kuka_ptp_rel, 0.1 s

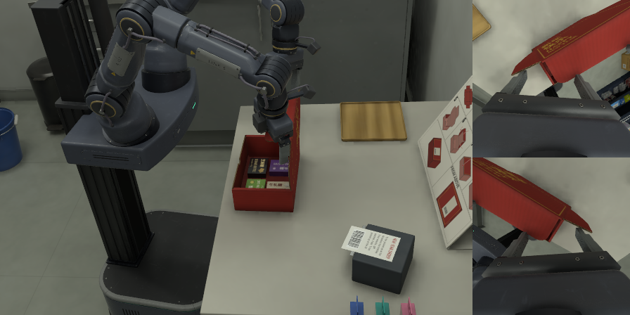R joints 0 34 -14 74 0 77 -49, 517 -282 1036, -11 23 -97, 61 -75 -24, 98. L joints -23 47 11 75 -12 64 11, 495 -66 1036, -6 -24 -97, -43 -87 24, 98. Torso joints 555. Base. Camera 817 -1382 1885, -27 74 -61, 96 26 -10

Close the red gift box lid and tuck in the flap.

R: PTP_REL {A1 -0.27, A2 -0.92, A3 -0.03, A4 0.30, A5 -0.15, A6 0.60, A7 0.15}
R: GRIP(97.6)
L: PTP_REL {A1 -0.30, A2 -0.73, A3 0.08, A4 -0.07, A5 0.15, A6 0.78, A7 0.20}
L: GRIP(97.4)
